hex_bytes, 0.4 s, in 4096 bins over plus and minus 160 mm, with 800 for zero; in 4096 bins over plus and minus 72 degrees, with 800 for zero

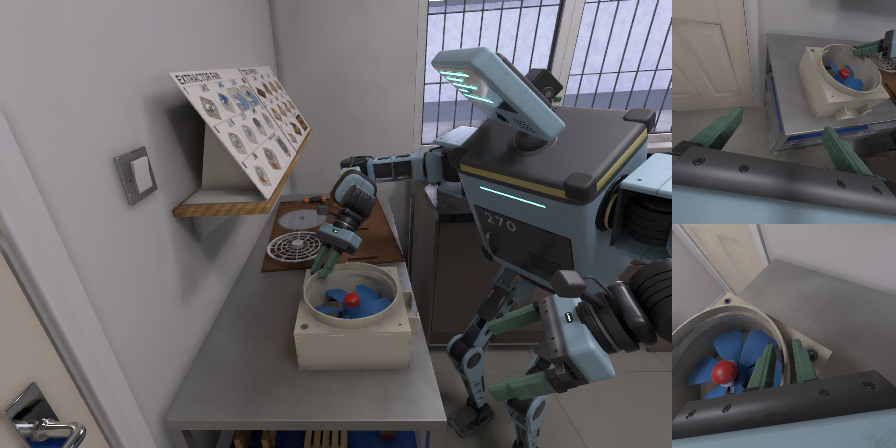R -69 476 726, -52 67 -53, -70 2 71, 24. L 208 387 353, -71 64 28, 36 -1 93, 110. Base. Camera 606, -3 43 90, 100 6 0

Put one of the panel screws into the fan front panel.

8FF85B6528007E0804C78800800800800800800000800800800
